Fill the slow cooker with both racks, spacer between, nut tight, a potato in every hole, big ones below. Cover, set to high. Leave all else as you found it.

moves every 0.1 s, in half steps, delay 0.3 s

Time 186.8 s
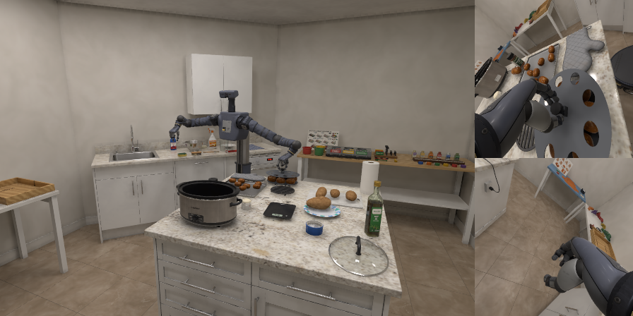C513 R354608907500600500450500414022t515521624i515573626m507543574r490540566l479539559e370578999 L594648795500600501598499522028t517474624i524432624m506431625r490458556l478459551e594602868

L497500501500402500500t499502500m501499500r500501506l500502505
L497500501500402500500i500498500r500501505l500501504
L499500502500402500500t499501500i500499500r500500504l500501503
L498500499498404499500r500500502l500500502
L498500499498404499500r500500502e461544503
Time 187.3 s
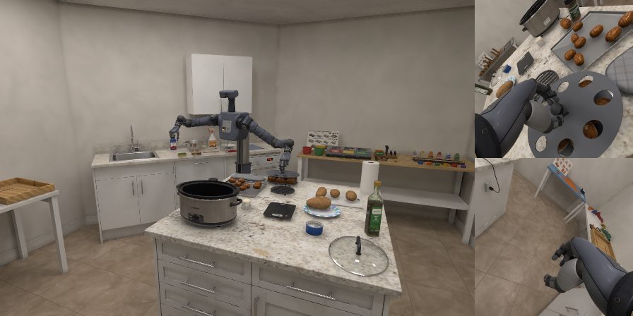C513 R354608907500600500450500414022t515521624i515573626m507543574r490540566l479539559e370578999 L594649795500600501541499591030t516476624i524431625m506430625r490459559l478460553e592613890

L498502499500402500500r500500502
L499502497500400500500r500500502l500500502
L501502498503402499500r500500502
L500500500503404499500t500496500i500504500m500503501r500500503l501501503
L500500500503412499500t500488500i500512500m500511501
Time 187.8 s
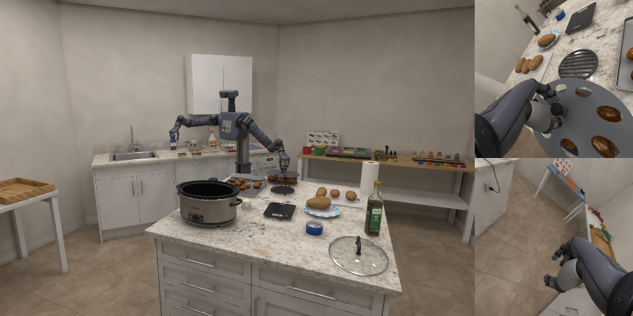C513 R354608907500600500450500414022t515521624i515573626m507543574r490540566l479539559e370578999 L594648795500600500453500588032t515477624i524430625m506430625r490459563l478460556e583624894

L500500500503426499500m500511500e473510436
L500500500503456499500t500498499i499500499m500499499r499500500
L500502500503484499500t503491497i498500498m500499497r500500497l500499498
Lt504485495i498503497m499503496l501500497
L500500500502500501500r500500497
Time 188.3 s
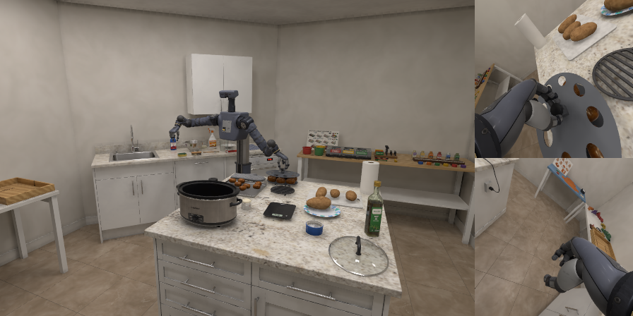C513 R354608907500600500450500414022t515521624i515573626m507543574r490540566l479539559e370578999 L594648795500600499404500529022t513474625i525437626m507436627r490459566l479461560e573631879

L503500499502506501500t503485496i499507498m500507498r500500497l501500497
L503500499502530501500r500500497
L503500499500560500500m500506499r500500497l500500498
L503500499499582502500m500505499r500500497l500500498e538480566
L502500501499594502500l500500498
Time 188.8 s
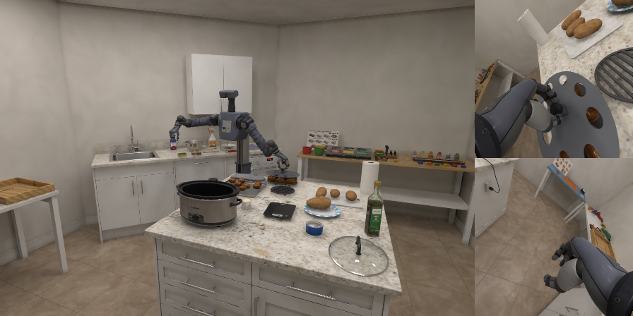C513 R354608907500600500450500414022t515521624i515573626m507543574r490540566l479539559e370578999 L594649795500600501405500530022t515472624i523435625m506435624r490460562l479461556e572631877

L500500500500598500500t501485496m500504499r500499497l500499498
L501500498500598500500
L501500498499600502500
L500500500499600502500t499485496r499499498l500499499
L501500498499598502500e537456489
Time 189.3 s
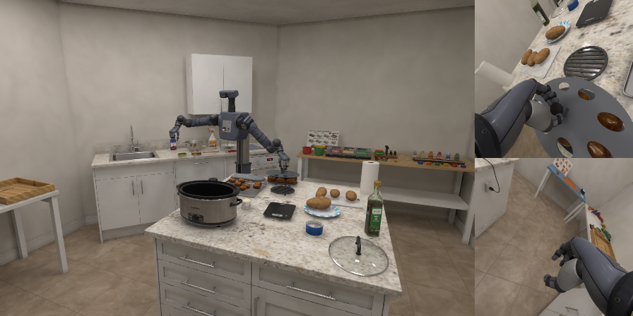C513 R354608907500600500450500414022t515521624i515573626m507543574r490540566l479539559e370578999 L594649795500600501456499590022t516472624i523435625m506436625r490459558l479460553e582625892

L503500499501598503500
L501500498499598502500
L501500498499600502500r500499499l500499499
L501500498501600503500
L501500498501600503500
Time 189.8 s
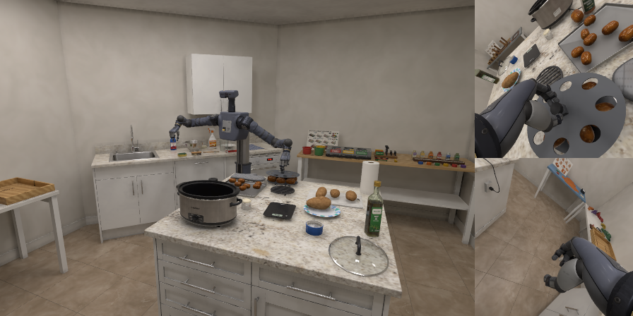C513 R354608907500600500450500414022t515521624i515573626m507543574r490540566l479539559e370578999 L594649795500600501545499589022t516472624i523435625m506435625r490458556l478459551e592613893

L501500498499600502500
L501500498499598502500t499489497i500506499m500503499
L501500498502588501500t499497499i500502499m500501499
L501498498502568501500t500501500i500499500m500499500
L500498500500514500500t500503500i499498500m500498500
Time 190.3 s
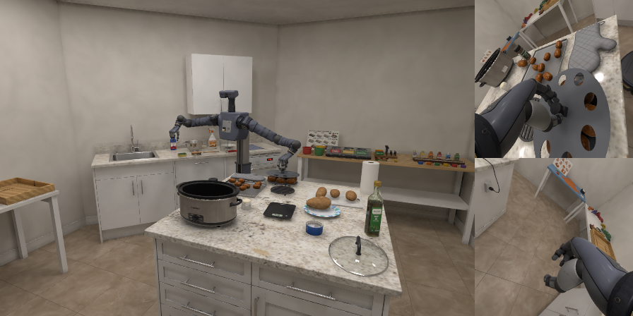C513 R354608907500600500450500414022t515521624i515573626m507543574r490540566l479539559e370578999 L594649795500600500598500518022t516471624i523434625m506435625r490457556l478458550e595602872

L500500500501458498500t500504500i499497500m500497500
L501500503503422499500
L500498504500408500500i500499500m500497500r500501502l500501501e509544588
L501498503500402500500t500501500l501503503
L500500500500402500500t499501500i501500500r500502506l500501504
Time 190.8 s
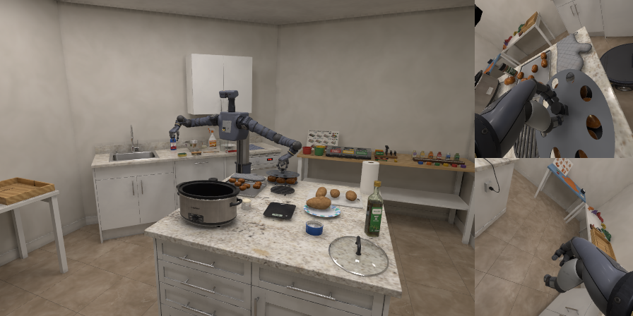C513 R354608906500600501450500414022t515521624i515573626m507543574r490540566l479539559e370578999 L594649794500600501600500504028t516475624i523431625m506432625r490457556l478458550e594598863

L498500499500402500500r500501504l501502504
L497500501500402500500i500499500l501500505
L499500502500402500500r500500505
L499500502500402500500l500500503
L498500499500404500500r500500504l500500502
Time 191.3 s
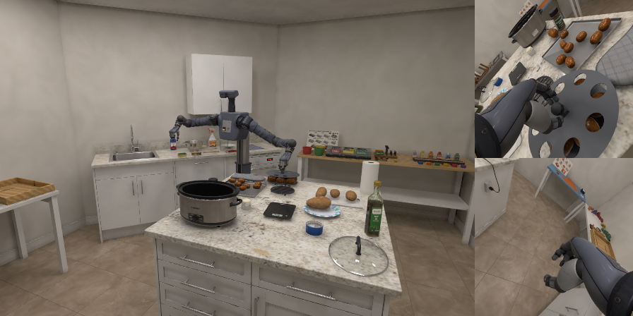C513 R354608907500600500450500414022t515521624i515573626m507543574r490540566l479539559e370578999 L594649795500600501557499582031t515477624i524431625m506430625r490459561l478461555e594610886

L498502499500404500500e466544503
L498502499501402498500
L498502499501400498500
L501500498501402498500
L501500498503404499500t500497500i500503500m500503500
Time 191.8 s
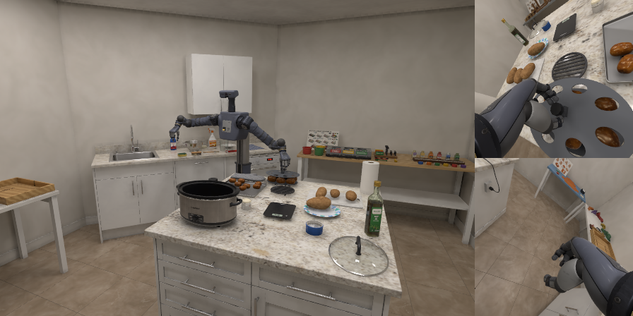C513 R354608907500600500450500414022t515521624i515573626m507543574r490540566l479539559e370578999 L594649795499600501470499595032t515477624i523430625m506430625r490460566l478461559e588618896

L500500500503412499500t500489500i500511500m500511500
L500502500503426499500m500511500e473510436
L500500500503456499500t500499500i500498500m500499500
Lt502494498i500497499m500499498r500500499l500500499
Lt503488496i499500499m500503497r500500497l501500497
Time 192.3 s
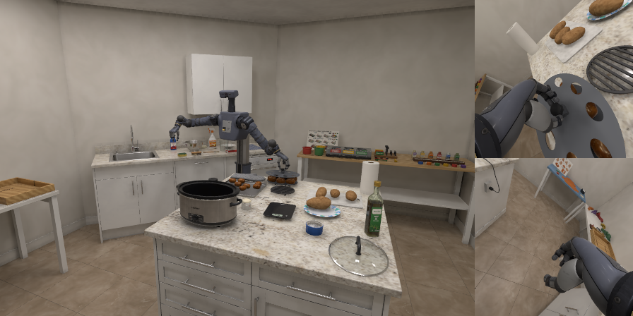C513 R354608907500600500450500414022t515521624i515573626m507543574r490540566l479539559e370578999 L594648795500600499408500539024t514474625i523435625m506435626r490460566l478461559e577629882

L500502500502498501500t502485495i499504498m500505497
Lt502484496i499507499m499507498r500500497
Lm499508498r500500497l501499498
L501498498500506500500l501500498
L503500499500532500500m500507498r500500497l500500498
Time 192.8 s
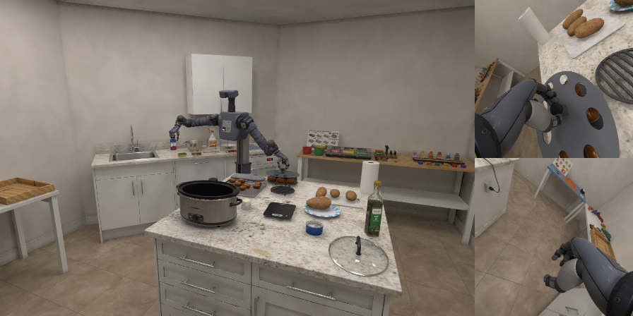C513 R354608907500600500450500414022t515521624i515573626m507543574r490540566l479539559e370578999 L594649795500600500403500526023t514472624i523434625m507434624r490460563l479461557e575629877

L502500501500562500500r500500497l500500498
L502500501500584500500e538478566
L503500499500596500500t500485496r500499497l500499498
L503500499499602502500
L503500499499602502500
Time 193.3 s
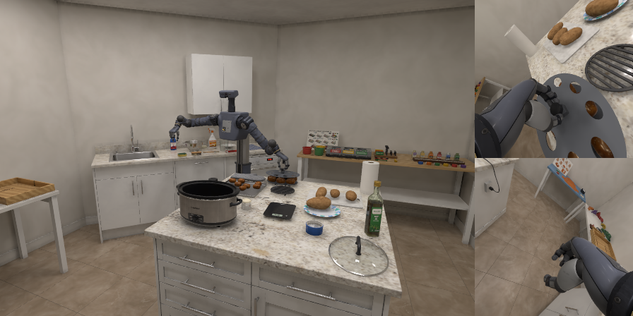C513 R354608907500600500450500414022t515521624i515573626m507543574r490540566l479539559e370578999 L594649795500600501416500555022t516472624i523436625m506435625r490460559l479460554e577628883

L503500499499602502500
L503500499499602502500t498485495r499499499l500499499
L503500499499600502500e532456484
L504500498499600502500
L504500498499602502500
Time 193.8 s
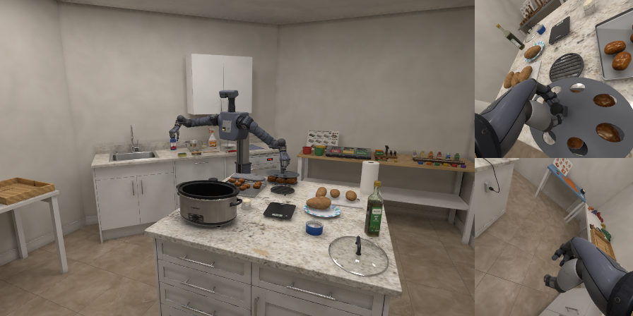C513 R354608907500600500450500414022t515521624i515573626m507543574r490540566l479539559e370578999 L594649795500600501495499600022t516472624i523436625m506435625r490459557l479459552e589617896

L502500497499602502500t497486496r500499500
L502500497499602502500
L502500497499602502500
L502500497500602500500
L500500496500600500500t497490497i500505498m500505498
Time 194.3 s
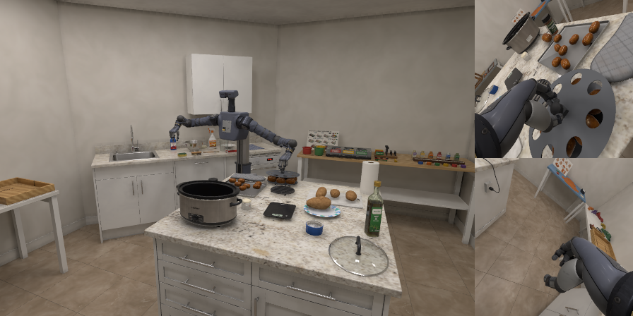C513 R354608907500600500450500414022t515521624i515573626m507543574r490540566l479539559e370578999 L594649795500600501578499563022t516472624i523435625m506435625r490458556l478458551e596606885

L500500496502592501500t499497499i500502499m500502499
L502498497502572501500t500501500i500499500m500499500
L502498497500514500500t500502500i499498500m500498500
L501498498501456498500t499504500i499497500m500497500
L501500503501420498500e519534576
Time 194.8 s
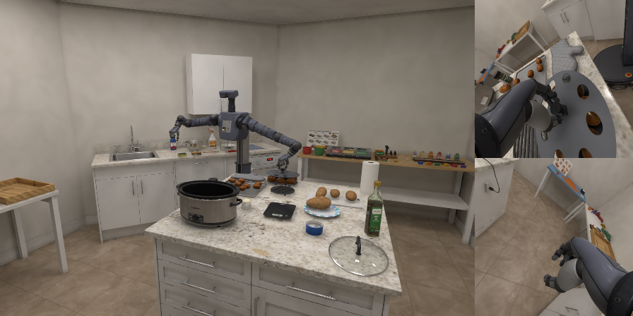C513 R354608907500600500450500414022t515521624i515573626m507543574r490540566l479539559e370578999 L594649795500600500598500479023t516472624i524434625m506434625r490457556l478458551e594595860

L501500503500404500500t500502500
L501500503500400500500t500501500i500499500m500499500r500501502l500501502
L499500502500400500500r500503503l500501503
L499500502498400499500t499501500m500499500r500502506l501503504
L499500502498400499500r500501504l501501505
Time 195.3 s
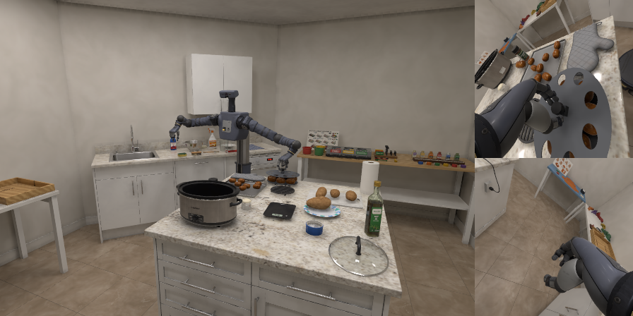C513 R354608907500600500450500414022t515521624i515573626m507543574r490540566l479539559e370578999 L594649795500600501594499533030t516476624i523431625m506431625r490457556l478458551e596600870

L499500502497400501500r500500503
L497500501499400502500r500500502l500500503e468548546
L497500501500400500500r500500502e459558523
L498500499500398500500r500500502l500500502
L499502497500398500500r500500502
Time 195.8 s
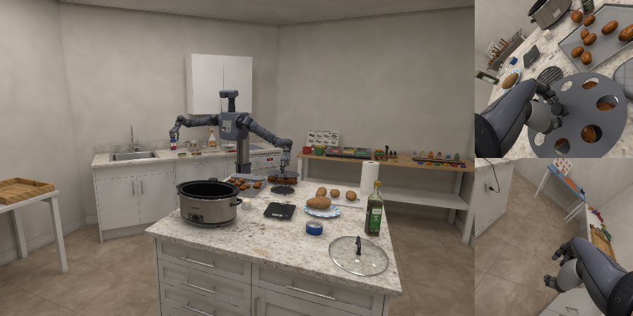C513 R354608907500600500450500414022t515521624i515573626m507543574r490540566l479539559e370578999 L594649795500600501529499596032t515476624i523430625m506430625r490460562l479460557e594610893

L499502497501400498500r500500502
L500500500503400499500
L500500500503400499500t500497500i501503500m500503500e471522435
L498502499503408499500t500489500i501511500m500511500
L500502500503424499500i500511500
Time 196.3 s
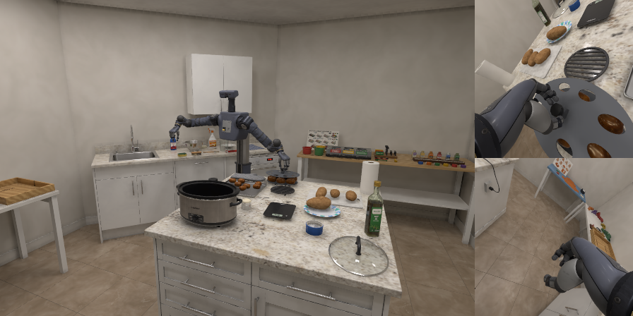C513 R354608907500600500450500414022t515521624i515573626m507543574r490540566l479539559e370578999 L594649795500600500439500579032t515477624i523430625m506430625r490460565l478461559e583624893

L500500500503456499500t501499500i499499500m500498500
L500502500503484499500t503493498i499497499m500498498r500500498l501500498
Lt503487496i499500498m500502497r500500497
Lt502489497l501500497
L503500499503506499500t501488497i499503499r500500497
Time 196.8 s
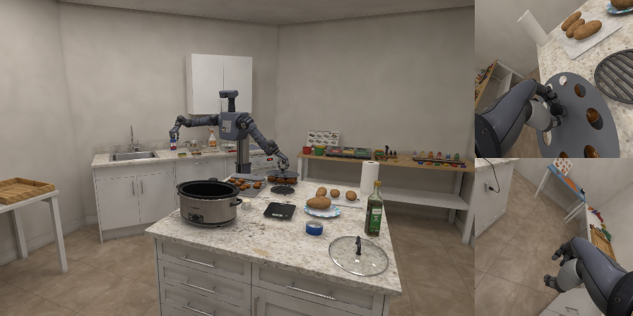C513 R354608906500600500450500414022t515521624i515573626m507543574r490540566l479539559e370578999 L594648795500600499404500527025t513475625i524435626m506434626r490460566l478461559e576628878

L504500498503532499500r500500497l501500498e520490525
L503500499502562501500t501486496i500506499m500506498l501500498
L502500501501584503500r500500497l500500498
L503500499499596502500l500500498e541468570
L503500499500602500500t500486496i499505499r500499497l500500498
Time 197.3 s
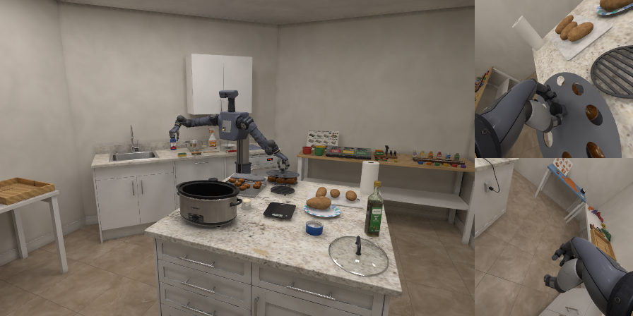C513 R353608906500600500450500414022t515521624i515573626m507543574r490540566l479539559e370578999 L594649795500600501409500542023t515473624i523435624m506434624r490460561l479460556e577628880

L503500499500602500500t500485496l500499498
L503500499499602502500m500505499r500499498l500499498
L503498499499602502500
L503498499499602502500e531458483
L503500499499602502500m500506498r500499499l500499499
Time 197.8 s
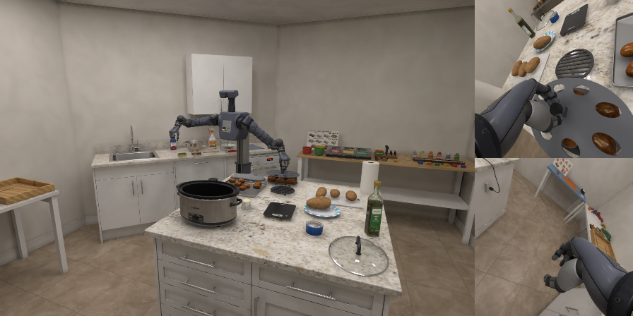C513 R354608907500600500450500414022t515521624i515573626m507543574r490540566l479539559e370578999 L594649795500600502476498597022t516473624i523436625m506435624r490460558l479460553e588618895

L504500498499602502500
L502500497499602502500
L502500497501604503500t499486496r499498499
L501500498501604503500
L501500498501602503500
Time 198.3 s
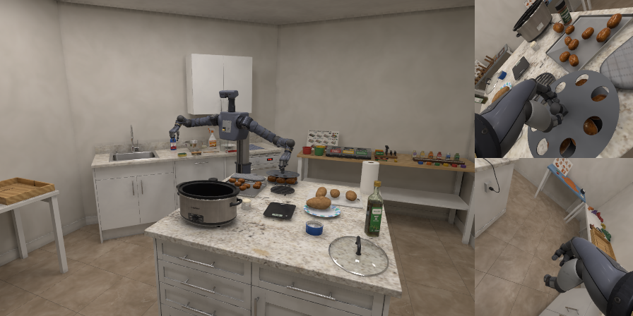C513 R354608907500600500450500414022t515521624i515573626m507543574r490540566l479539559e370578999 L594649795501600501565498576022t516472624i523435625m507435625r490459556l478459551e596607889

L499500497501600503500t499490498i499504499m500505499
L499498497499592502500t500497499i500502499m500502499
L501498498499572502500t500501500i500499500m500499500r500501500
L501498498502516501500t500502500i500498500m500498500
L501498498500456500500t499503500i500497500m500497500
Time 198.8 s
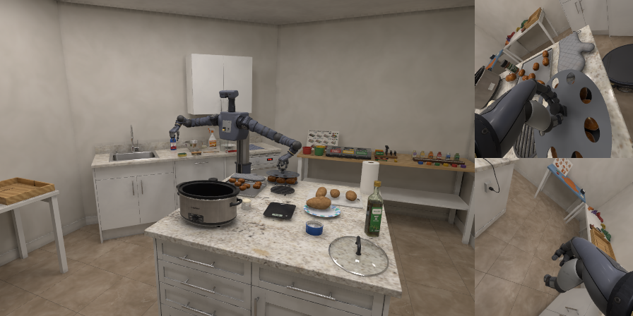C513 R354608907500600500450500414022t515521624i515573626m507543574r490540566l479539559e370578999 L594649795500600501600500493022t516472624i523435625m507435625r490457556l478458551e595597865

L499500502500420500500e519534576
L501500503500406500500
L501498503500400500500i500499500m500499500
L500498500498400499500i500499500m500499500r500500503l500501501
L498498499498400499500i500499500r500501503l501502505
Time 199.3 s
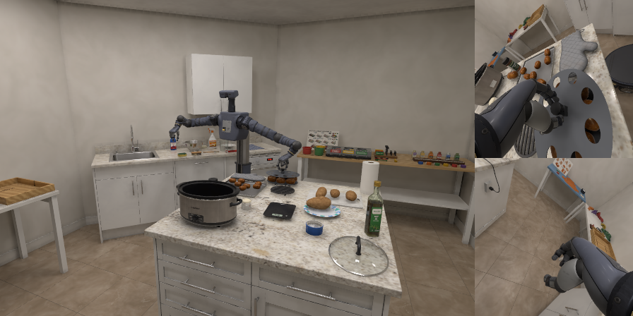C513 R354608906500600500450500414022t515521624i515573626m507543574r490540566l479539559e370578999 L594649795500600501599499514029t516476624i524432625m507432625r490458556l478458551e595597866

L498500499500400500500t499501500i500499500r500501507l500502504e479550576
L500500500500400500500m500499500r500500505l501502504
L500500500498398499500r500501503l501501505e474540549
L497500501498400499500r500500502l501500504
L497500498500400500500r500500502
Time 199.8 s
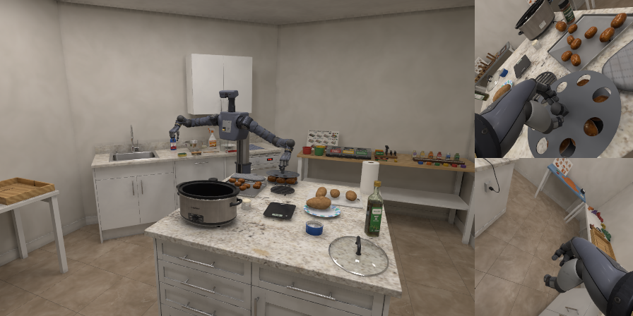C513 R354608907500600500450500414022t515521624i515573626m507543574r490540566l479539559e370578999 L594649795500600502546499589031t516476624i524430625m507430625r490459561l478461555e594609889

L498502499500400500500r500500502e462548482
L500502500501398498500r500500502
L498502499503398499500e465536445
L499500497503400499500t500497500i500503500m500503500e474520434
L501500498501410498500t500489500i500511500m500511500
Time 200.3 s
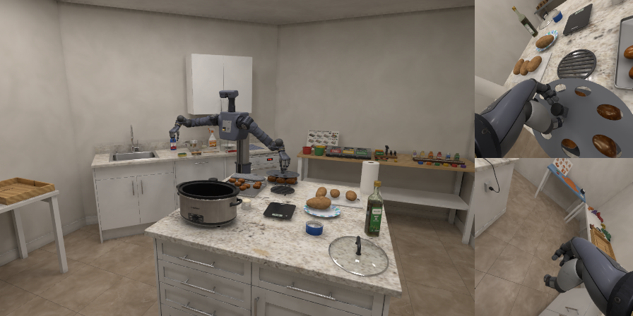C513 R354608907500600500450500414022t515521624i515573626m507543574r490540566l479539559e370578999 L594649795500600500455500589032t515477624i524430625m507430625r490459565l479461559e586621895

L500502500503424499500
L499502502503454499500t500499500i500498500m500498500
Lt502494498i499497499m499498499r500500499l500500499
L500502500t504488496i499501498m499502497r500500497l500500497
Lt503486496i499504499m499505498l501500497
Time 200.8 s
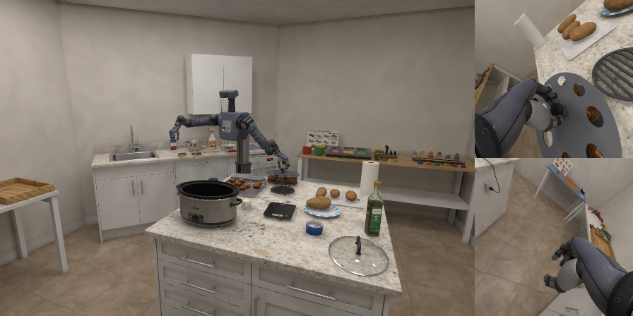C513 R354608907500600500450500414022t515521624i515573626m507543574r490540566l479539559e370578999 L594648795500600499404500529023t513474625i524437626m507436626r490459565l479461559e577628880

L501500498502506501500t502484496i499507499m500507498r500500497
L501500498502532501500t502485496r500500497l501499498e520488525
L503500499502562501500l501500498
L503500499502584501500r500500497l500500498
L501500498500596500500m500504499l500500498
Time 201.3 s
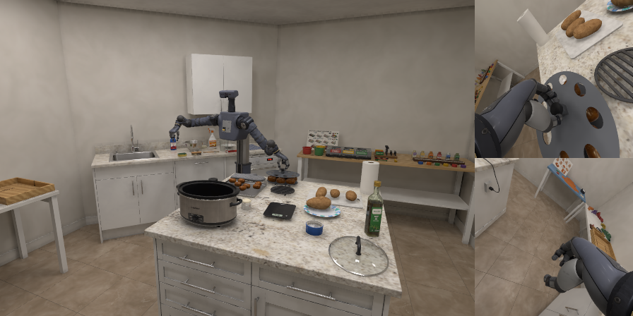C513 R354608907500600500450500414022t515521624i515573626m507543574r490540566l479539559e370578999 L594649795500600500405500531022t514472624i523435625m506435624r490459562l479461556e576628878

L501500498499602502500r500499497l500500498
L501500498501602503500
L501500498499602502500t500485496r500499498l500499498
L501500498499602502500
L501500498499602502500
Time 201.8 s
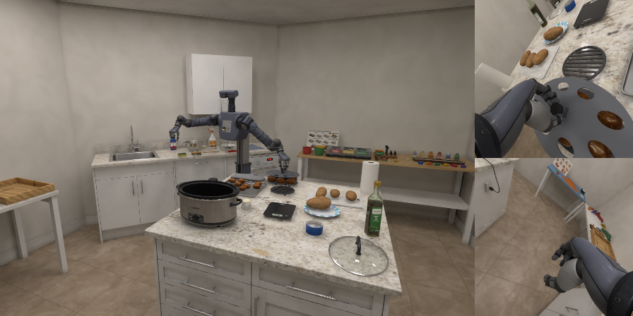C513 R354608907500600500450500414022t515521624i515573626m507543574r490540566l479539559e370578999 L594649795500600502459499591022t515472624i523435625m506436625r490459558l479460553e586621893

L501500498501602503500r499499499l500499499
L501500498501602503500
L499500497501602503500
L499500497498602503500
L499500497499602502500
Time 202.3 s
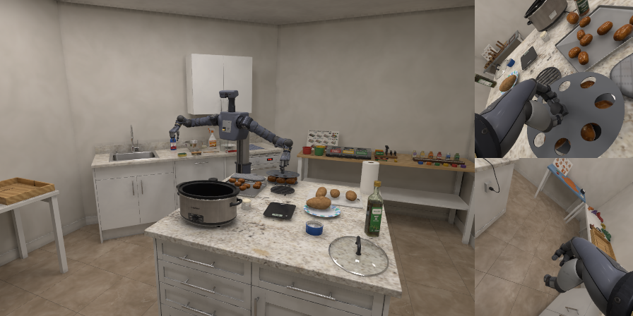C513 R354608907500600500450500414022t515521624i515573626m507543574r490540566l479539559e370578999 L594649795501600502550498587022t515472624i523435625m506436625r490458556l478459551e595608893

L498500499501602503500
L498500499502602501500t499489497i500505498
L499498497502592501500t500496499i500502499m500501499
L498498499502572501500t500501500i500499500m500499500
L500498500500516500500t500502500i499498500m500498500
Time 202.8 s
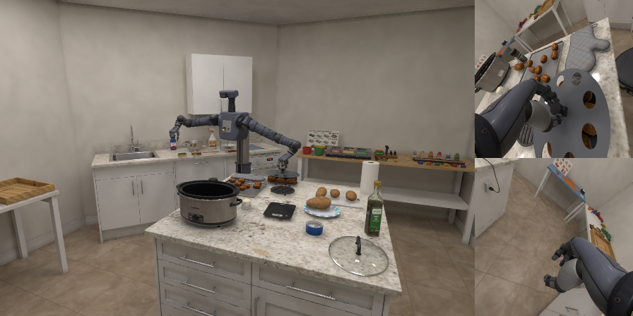C513 R354608907500600500450500414022t515521624i515573626m507543574r490540566l479539559e370578999 L594649795500600501599500511022t515472624i523435625m506436625r489458556l478459551e596599870

L500498500500456500500t500503500i500497500m500496500
L501498503500420500500i500497500e519536576
L502498504500406500500t500502500
L501498503500400500500
L500500500498398499500m500499500r500500503l500500502
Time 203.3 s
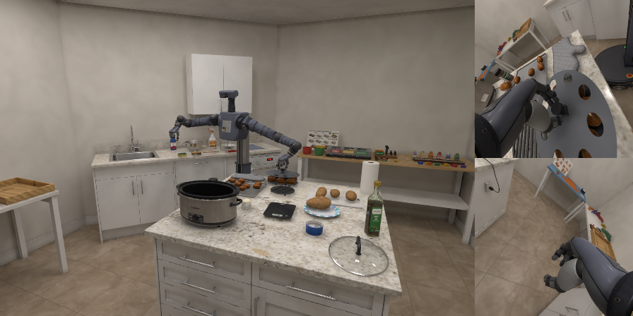C513 R354608906500600501450500414022t515521624i515573626m507543574r490540566l479539559e370578999 L594649794500600501600500496028t515475624i523432625m506433625r489458556l478459551e594595861

L498500499498400499500r500501504l500501503e492546590
L499500502500400500500m500499501r501503504l501502506e479550576
L499500502500398500500r500501505
L500500500498398499500r500500504l500500503
L498500499498400499500r500500504l500500502e474536529
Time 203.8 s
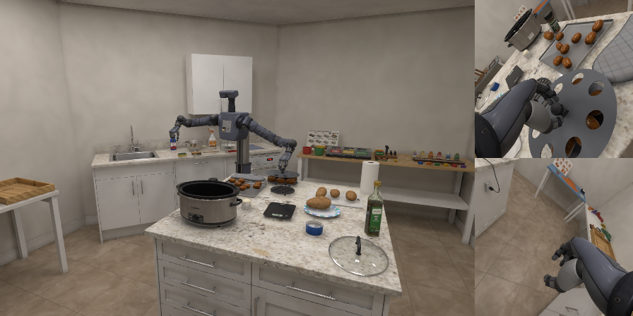C513 R354608907500600500450500414022t515521624i515573626m507543574r490540566l479539559e370578999 L594649795500600502562499578031t515476624i524430625m506431624r490458559l478459553e596607885

L498500499500400500500r500500502l500500502
L498502499501400498500r500500502l501501502
L498502499501400498500
L499500497501398498500r500500501
L501500498503400499500t500496500i500503500m500504500e470524432
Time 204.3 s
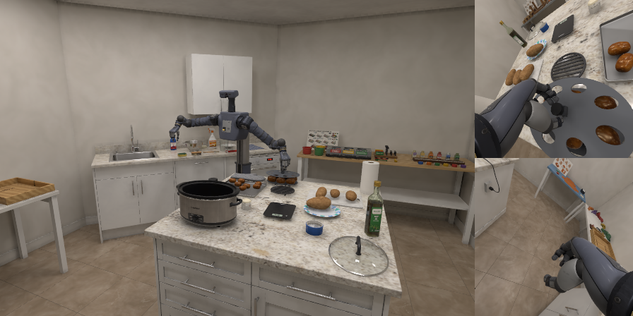C513 R354608907500600500450500414022t515521624i515573626m507543574r490540566l479539559e370578999 L594649795500600501473499596031t515476624i524430625m506430625r490460565l478460558e589618896

L500500500503410499500t500488500i500511500m500512500
L500502500503424499500t500489500i500511500
L500502500503454499500t501497499i500499500m500499499
Lt503491497i499498499m500501497r500500498l500499498
Lt504485495i499501498m500504496r500500497l501500497
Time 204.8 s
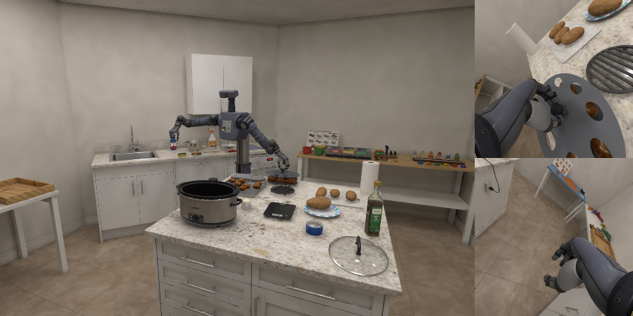C513 R354608907500600500450500414022t515521624i515573626m507543574r490540566l479539559e370578999 L594648795500600500408500539024t514474625i524435626m506435626r490460566l479461559e579627883

hold
L501500498502506501500t503484496i499508498m500508498r500500497l501500498e510492503
L501500498502532501500t503485496r500500497l501500498
L501500498500562500500l500500498
L501500498500584500500r500500497l500500498
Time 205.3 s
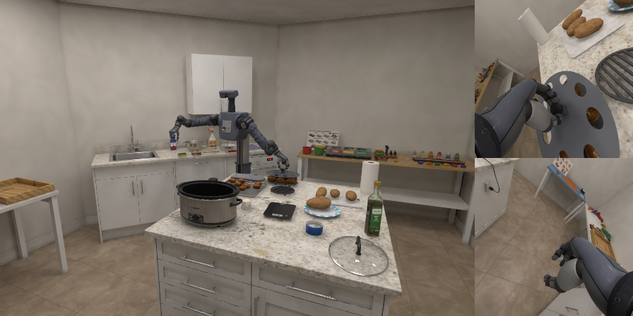C513 R354608907500600500450500414022t515521624i515573626m507543574r490540566l479539559e370578999 L594649795500600500404500527023t514472624i524434625m506434625r490460563l479461557e576628878

L500500500500596500500i499506499l500500498
L500500500499600502500
L501500498501600503500t500484496r500499498l500499498
L500500500501600503500
L500500500499600502500
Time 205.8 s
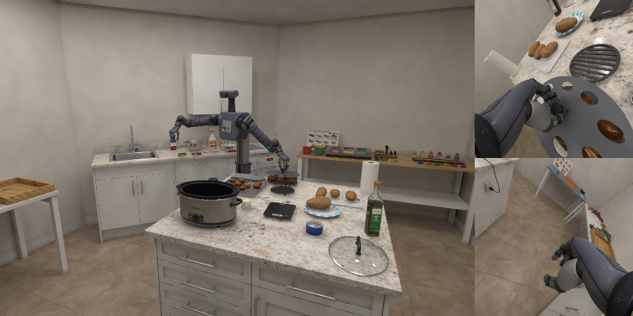C513 R354608907500600500450500414022t515521624i515573626m507543574r490540566l479539559e370578999 L594649795501600501443499582022t516472624i524435625m506436625r490460559l479461554e584623891

L500500500499600502500i499507498r500499499l500499499
L500500500499600502500e513480457
L500500500501600503500e501494434
L498500499502602501500r499499499l500499499
L498500499500602500500
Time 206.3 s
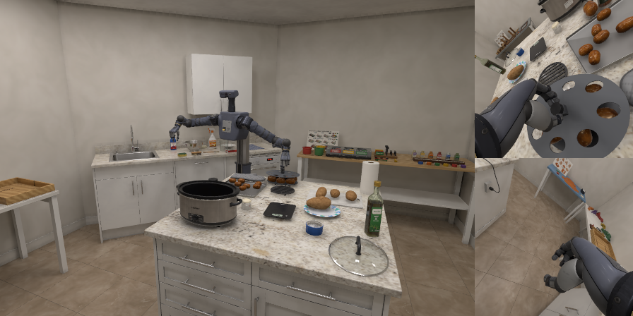C513 R354608907500600500450500414022t515521624i515573626m507543574r490540566l479539559e370578999 L594649795501600501533499594022t516472624i524434625m506435625r490459557l478459552e594610895

L498500499502602501500
L498500499502602501500
L498500499502600501500t499489497i499505498m500504498r500499500e493442404
L500498500503590499500t500496499i500502499m500502499r500499500
L500498500503572499500t500501500i500499500m500499500r500501500
